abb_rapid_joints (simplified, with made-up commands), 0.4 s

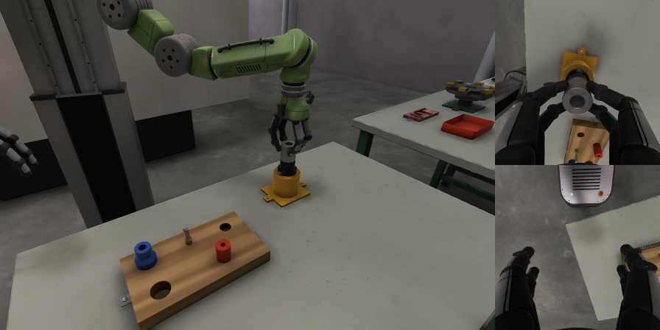R joints -21 -41 78 71 52 -138 -16, 381 -79 239, 0 0 -100, 0 100 0, 126, tips 18 -74 147, 18 74 147, -18 74 147, -18 -74 147. L joints 57 5 32 62 43 -124 -168, 331 579 158, -1 0 -100, 91 42 0, 25, tips 19 20 146, 18 -21 146, -18 -20 146, -18 20 146. Torso joints 825. Base. Camera 932 268 497, -82 26 -51, 30 95 -1
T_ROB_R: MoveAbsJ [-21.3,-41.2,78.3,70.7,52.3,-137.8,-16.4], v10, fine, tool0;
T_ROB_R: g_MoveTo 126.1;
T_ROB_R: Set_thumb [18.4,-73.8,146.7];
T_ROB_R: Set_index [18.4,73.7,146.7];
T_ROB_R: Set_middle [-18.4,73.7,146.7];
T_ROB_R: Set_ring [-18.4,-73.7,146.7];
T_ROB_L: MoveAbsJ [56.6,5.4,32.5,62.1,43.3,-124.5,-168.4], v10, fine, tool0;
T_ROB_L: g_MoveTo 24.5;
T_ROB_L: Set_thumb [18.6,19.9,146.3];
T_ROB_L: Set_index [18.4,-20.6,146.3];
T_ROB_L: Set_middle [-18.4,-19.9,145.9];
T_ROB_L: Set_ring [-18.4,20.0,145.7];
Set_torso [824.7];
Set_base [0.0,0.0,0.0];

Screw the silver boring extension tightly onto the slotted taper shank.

T_ROB_L: MoveAbsJ [56.6,5.4,32.5,62.2,43.4,-124.5,-169.3], v10, fine, tool0;
T_ROB_L: g_MoveTo 25.6;
T_ROB_L: Set_thumb [18.7,21.5,146.4];
T_ROB_L: Set_index [18.4,-21.8,146.4];
T_ROB_L: Set_middle [-18.4,-21.2,146.1];
T_ROB_L: Set_ring [-18.4,21.2,145.8];
Set_base [0.2,-0.1,0.0];
